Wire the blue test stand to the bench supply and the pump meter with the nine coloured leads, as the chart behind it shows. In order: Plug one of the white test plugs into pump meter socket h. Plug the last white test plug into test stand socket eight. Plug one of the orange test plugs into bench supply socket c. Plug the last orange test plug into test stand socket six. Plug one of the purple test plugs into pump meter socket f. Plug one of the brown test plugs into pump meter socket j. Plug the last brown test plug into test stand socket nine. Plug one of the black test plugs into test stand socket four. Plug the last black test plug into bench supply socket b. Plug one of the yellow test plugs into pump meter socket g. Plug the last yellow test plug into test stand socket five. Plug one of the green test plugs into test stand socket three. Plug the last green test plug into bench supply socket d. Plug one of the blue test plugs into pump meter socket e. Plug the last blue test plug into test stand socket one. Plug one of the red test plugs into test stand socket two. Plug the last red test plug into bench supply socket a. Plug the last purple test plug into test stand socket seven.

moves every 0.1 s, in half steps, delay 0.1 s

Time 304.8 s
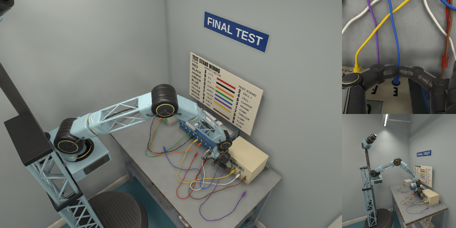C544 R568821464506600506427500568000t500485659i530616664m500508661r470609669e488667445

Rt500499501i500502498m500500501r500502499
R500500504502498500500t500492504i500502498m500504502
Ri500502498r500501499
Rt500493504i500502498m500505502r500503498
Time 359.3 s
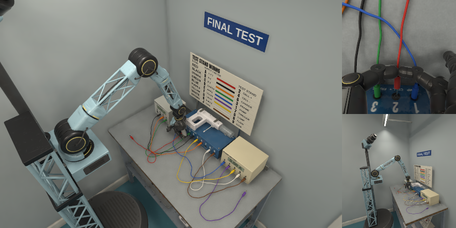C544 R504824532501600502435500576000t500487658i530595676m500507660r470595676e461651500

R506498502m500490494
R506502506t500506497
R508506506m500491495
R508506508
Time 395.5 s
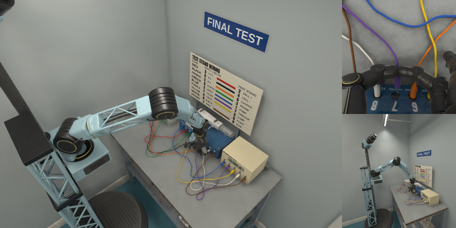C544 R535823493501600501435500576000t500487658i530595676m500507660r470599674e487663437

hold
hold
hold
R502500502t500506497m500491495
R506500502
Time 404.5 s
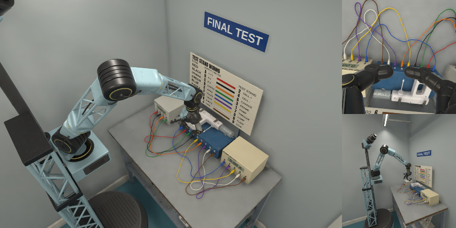C544 R520754479500600500428500569020t500477658i530625657m500520660r470624657e450617417

hold
hold
hold
hold
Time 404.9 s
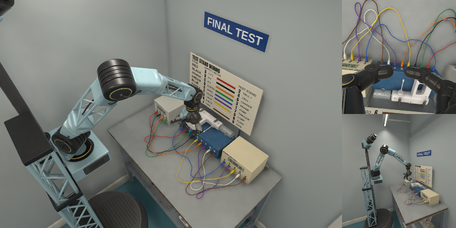C544 R520754479500600500428500569020t500477658i530625657m500520660r470624657e450617417

done
